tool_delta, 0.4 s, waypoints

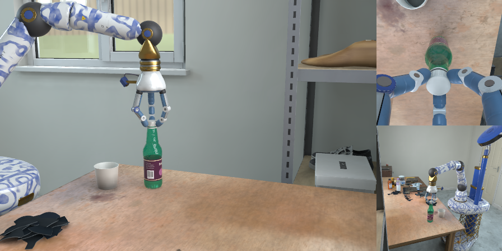R -108 222 1173, 1 100 0, 81 -1 58, 24, tips 0 -21 146, 16 10 146, -17 10 146. Camera 1174, 0 20 98, 100 0 0

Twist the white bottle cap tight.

R500500508500500500485t500529483i467479473m534479473
